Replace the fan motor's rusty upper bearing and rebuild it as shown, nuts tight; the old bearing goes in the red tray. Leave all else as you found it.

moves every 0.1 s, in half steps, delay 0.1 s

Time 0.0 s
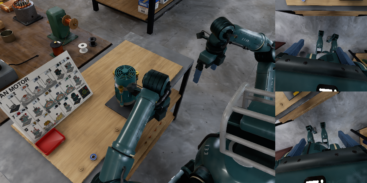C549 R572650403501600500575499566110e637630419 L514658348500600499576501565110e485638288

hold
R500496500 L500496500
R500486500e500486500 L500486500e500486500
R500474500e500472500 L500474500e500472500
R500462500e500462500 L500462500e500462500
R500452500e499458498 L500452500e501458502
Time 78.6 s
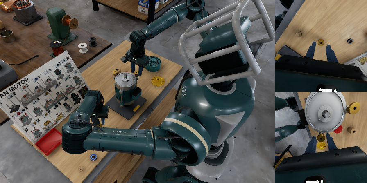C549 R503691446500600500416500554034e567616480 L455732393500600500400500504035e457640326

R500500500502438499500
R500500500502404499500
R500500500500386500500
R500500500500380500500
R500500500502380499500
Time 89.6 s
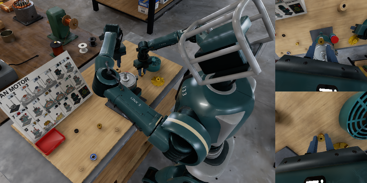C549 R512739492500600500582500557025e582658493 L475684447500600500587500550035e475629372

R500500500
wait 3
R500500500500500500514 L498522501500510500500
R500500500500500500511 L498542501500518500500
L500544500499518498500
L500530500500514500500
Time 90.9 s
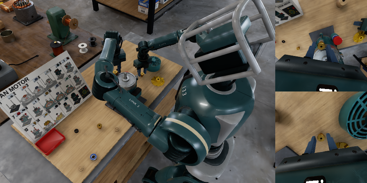C549 R512736492500600500582500557036e583656494 L474692447500600500592500538035e474634372

R500464500
R500478500
hold
hold
hold
L500500500500500500465
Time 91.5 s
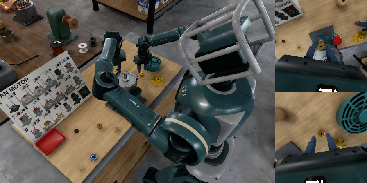C549 R512730492500600500582500557036e584654494 L475692447500600500592500538035e474634372

hold
hold
hold
hold
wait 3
L498500501500454500500
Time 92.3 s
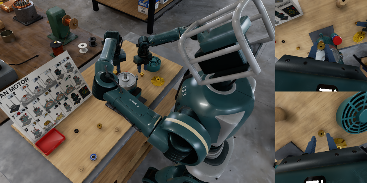C549 R512730492500600500582500557036e584654494 L475692447500600500592500538025e474634372

L498500501500408500500
L498500501500390500500
L500498500500390500500
L500498500502390499500
L500498500502388499500e503486500
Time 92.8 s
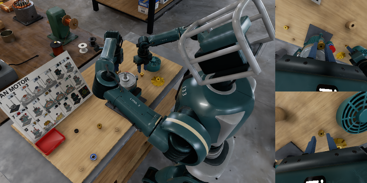C549 R512730492500600500582500557036e584654494 L475692447500600500533500594025e474633372

L500498500503388500500
L500498500503390500500
L500498500502390499500
L500498500502388499500
L500498500500388500500e508484504
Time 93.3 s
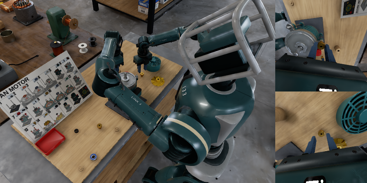C549 R512730492500600500582500557036e584654494 L475692447501600500428500570025e475629372

L500498500500390500500
L500498500500390500500
L500498500500388500500
L500498500502388499500
L500498500502388499500
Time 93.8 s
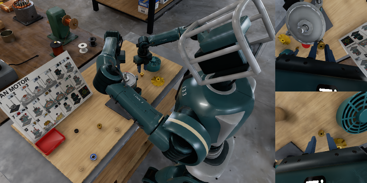C549 R512730492500600500582500557036e584654494 L475692447500600500403500475025e477626373

L500498500502388499500e511478502
L501498502502388499500
L501498502502390499500
L501498502502390499500
L501496502502388499500
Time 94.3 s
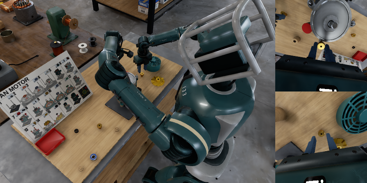C549 R512730492500600500582500557036e584654494 L475692447500600499472499404025e480621374

L501496502502388499500
L501496502503390500500
L501496502503390500500
L501496502504388499500
L501496502503396500500e503492498
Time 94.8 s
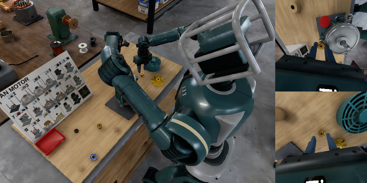C549 R512730492500600500582500557036e584654494 L475692447500600499568499427025e483618375

L501496502503434500500
hold
hold
hold
L500500500500500500500
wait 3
